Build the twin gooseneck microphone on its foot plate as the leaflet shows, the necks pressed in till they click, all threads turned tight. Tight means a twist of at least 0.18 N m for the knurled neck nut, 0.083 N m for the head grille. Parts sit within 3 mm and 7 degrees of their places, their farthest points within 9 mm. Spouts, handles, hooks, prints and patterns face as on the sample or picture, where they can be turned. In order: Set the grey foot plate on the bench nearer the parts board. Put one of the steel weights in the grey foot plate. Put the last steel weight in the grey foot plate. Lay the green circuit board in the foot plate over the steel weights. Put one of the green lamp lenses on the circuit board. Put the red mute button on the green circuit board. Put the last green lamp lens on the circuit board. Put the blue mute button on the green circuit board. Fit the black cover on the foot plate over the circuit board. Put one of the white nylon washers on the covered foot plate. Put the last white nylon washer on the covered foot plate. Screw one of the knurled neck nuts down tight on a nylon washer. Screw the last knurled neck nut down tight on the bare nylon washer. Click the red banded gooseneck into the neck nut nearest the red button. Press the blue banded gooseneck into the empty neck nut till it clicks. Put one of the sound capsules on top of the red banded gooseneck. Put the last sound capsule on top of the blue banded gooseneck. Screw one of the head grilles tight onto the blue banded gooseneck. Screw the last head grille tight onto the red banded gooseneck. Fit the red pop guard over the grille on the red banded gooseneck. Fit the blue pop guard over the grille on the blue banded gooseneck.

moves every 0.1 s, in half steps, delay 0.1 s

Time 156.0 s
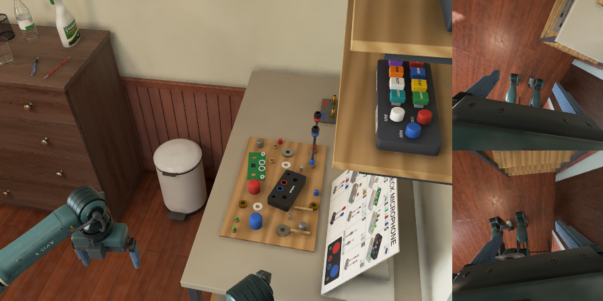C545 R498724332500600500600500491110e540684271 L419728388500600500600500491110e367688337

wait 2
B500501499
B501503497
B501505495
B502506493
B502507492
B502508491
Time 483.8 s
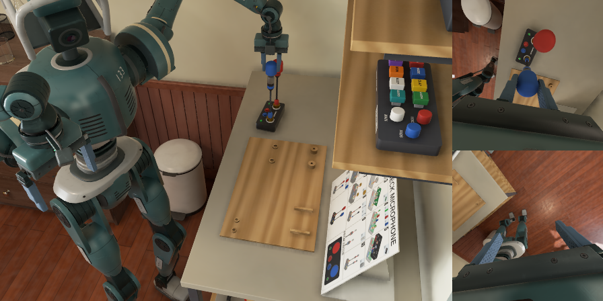C545 R415660389500600500440500420110e341620385 L528726575500600500598500480039e463639592

L500506497
L500510500
L501510501
L500510500500494500500
L500508500500482500500
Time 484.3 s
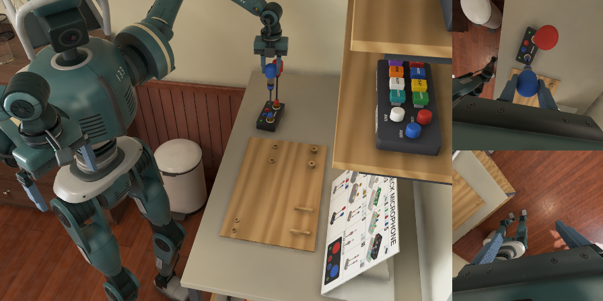C545 R415660389500600500440500420110e341620385 L528728574500600500598500481039e464639592

L500506500500474500500
L500506500500472500500
L500506500500474500500
L500508500500474500500e501504501
L500508500500472500500
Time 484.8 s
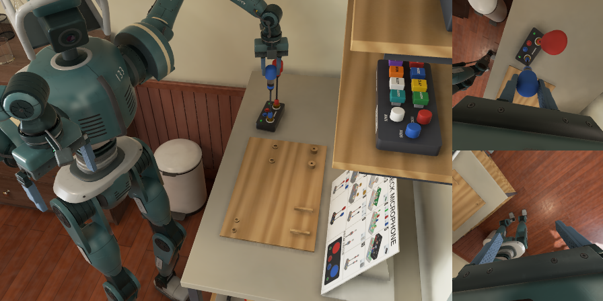C545 R415660389500600500440500420110e341620385 L528729574500600500600500503039e465639591

L500508500499472501500
L500510500499480501500
L500512500500490500500
L499514499
L499514499
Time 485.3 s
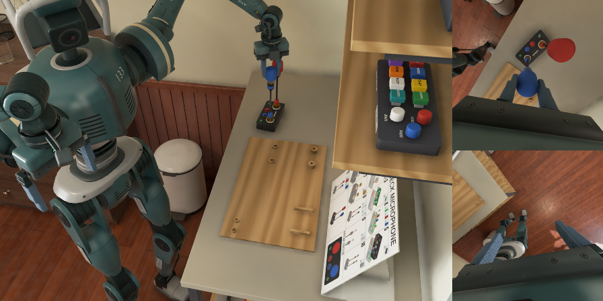C545 R415660389500600500440500420110e341620385 L528731574500600500598500520039e465639591

L500516500
L500516500
L500516500
L500514500
L499514499
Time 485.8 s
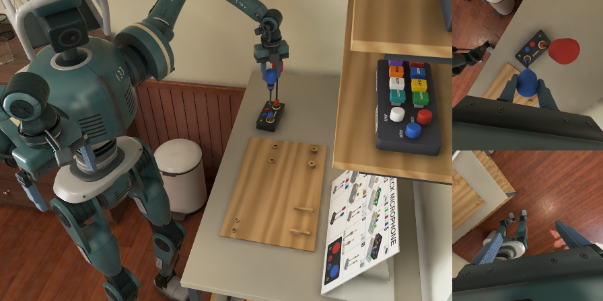C545 R415660389500600500440500420110e341620385 L528734574500600500598500521039e467640591

L499514499
L500516500
L500516500
L500516500
L499514499
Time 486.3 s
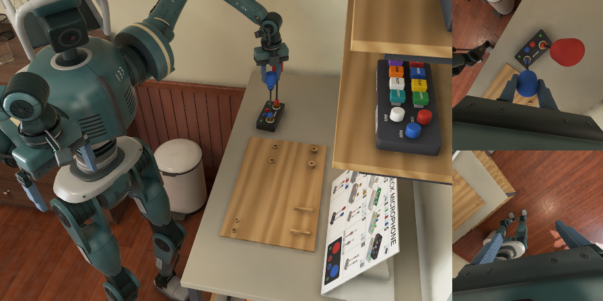C545 R415660389500600500440500420110e341620385 L528736574500600500598500521039e467641591

L499516499
hold
L501502501
hold
hold
L500502500
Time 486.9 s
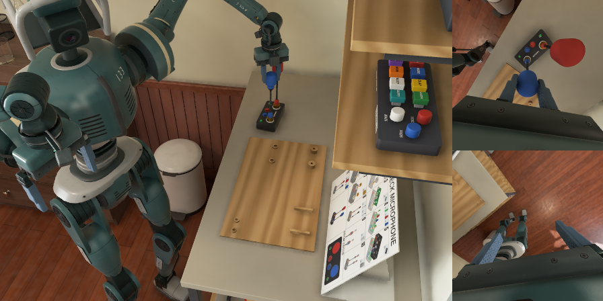C545 R415660389500600500440500420110e341620385 L528736574500600500598500520039e467641591

hold
hold
L499506499
L499508499
L499512499
L500514500
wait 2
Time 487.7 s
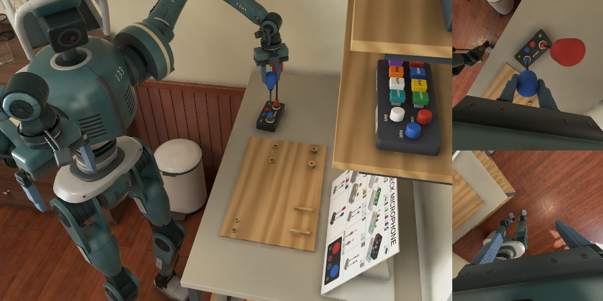C545 R414660389500600500440500420110e341620385 L528736574500600500598500521039e468641591

L499510499
L499504499500502500517
hold
L500502500500500500500
L500498500
L500496500
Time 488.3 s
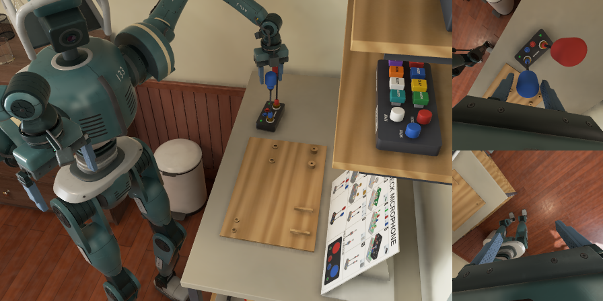C545 R415660389500600500440500420110e341620385 L528737574500600500598500520056e467641591

L500480500
L499460499
L491440494
L477434486500500500524
L450444473
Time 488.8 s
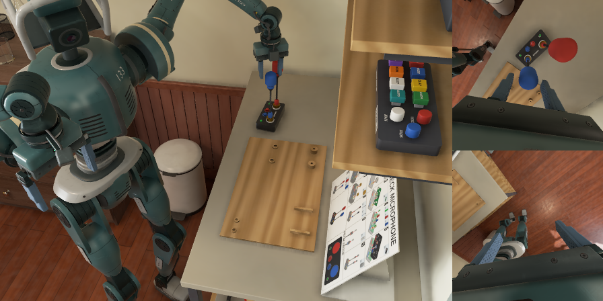C545 R415660389500600500440500420110e341620385 L527727573500600500598500520056e462636591

L426460461
L416476457
L422486460499500501500
L447506471
L472522483
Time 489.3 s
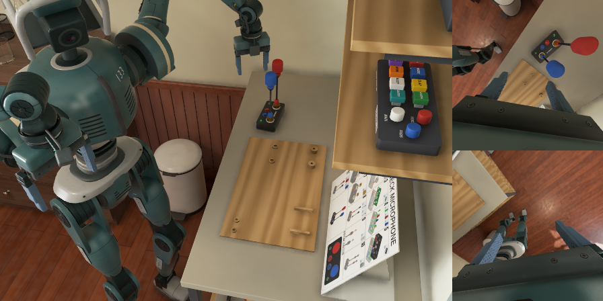C545 R415660389500600500440500420110e341620385 L508719564500600500598500520080e449626588

L489522494
hold
hold
hold
hold
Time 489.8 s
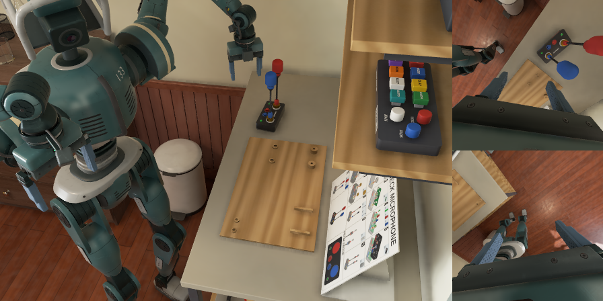C545 R415660389500600500440500420110e341620385 L506723563500600500598500520080e449626588

hold
hold
hold
hold
hold
